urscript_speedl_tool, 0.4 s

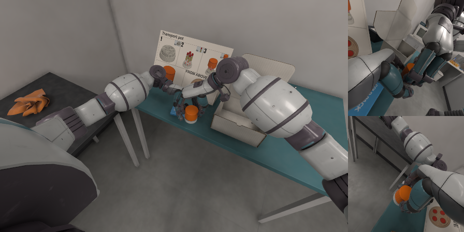R 77 542 477, 1 100 0, -94 1 34, 49, tips 21 22 153, 34 91 155, 9 91 154. L 75 582 486, 20 47 -86, -97 0 -23, 43, tips 21 -15 153, 22 -101 155, 9 -54 93. Base. Head 29 50. Camera 673, 0 77 64, 100 0 0

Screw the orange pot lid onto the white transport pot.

speedl(in_tool([-0.001, 0.002, 0.001, -0.02, -0.02, -0.52]), a=5) # right
rq_move(182) # right
set_thumb([0.000, 0.000, 0.000]) # right
set_index([0.000, 0.000, 0.000]) # right
set_middle([0.000, 0.000, 0.000]) # right
speedl(in_tool([0.002, -0.004, 0.000, -0.29, 0.00, 0.17]), a=5) # left
rq_move(162) # left
set_thumb([0.000, 0.000, 0.000]) # left
set_index([0.000, 0.000, 0.000]) # left
set_middle([0.000, 0.000, 0.000]) # left
set_base([0.000, 0.000, 0.000])
set_head([0.00, 0.00])
